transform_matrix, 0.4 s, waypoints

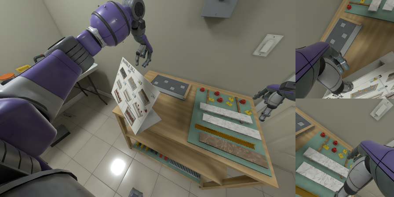R 543 -252 254, 0 0 -100, 100 0 0, 72, tips 15 -12 123, 15 105 124, 6 43 75, -10 40 67. L 559 292 303, -37 21 -91, -79 44 42, 30, tips 15 -24 125, 23 -69 125, 6 -69 125, -10 -40 66. Base. Head 26 47. Camera 120 35 570, 61 30 -73, 44 -90 0
right matrix: 0.000 1.000 0.000 0.543 1.000 0.000 0.000 -0.252 0.000 0.000 -1.000 0.254; gripper: 0.072; thumb: 0.015 -0.012 0.123; index: 0.015 0.105 0.124; middle: 0.006 0.043 0.075; ring: -0.010 0.040 0.067
left matrix: -0.488 -0.790 -0.371 0.559 -0.873 0.442 0.206 0.292 0.001 0.424 -0.906 0.303; gripper: 0.030; thumb: 0.015 -0.024 0.125; index: 0.023 -0.069 0.125; middle: 0.006 -0.069 0.125; ring: -0.010 -0.040 0.066
base: 0.000 0.000 0.000
head: 0.458 0.816

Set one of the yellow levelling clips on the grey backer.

right index: 0.015 0.106 0.124; middle: 0.006 0.044 0.074; ring: -0.010 0.040 0.066
left matrix: -0.488 -0.790 -0.370 0.559 -0.873 0.442 0.206 0.292 0.001 0.424 -0.906 0.320; middle: 0.006 -0.069 0.126
head: 0.455 0.815
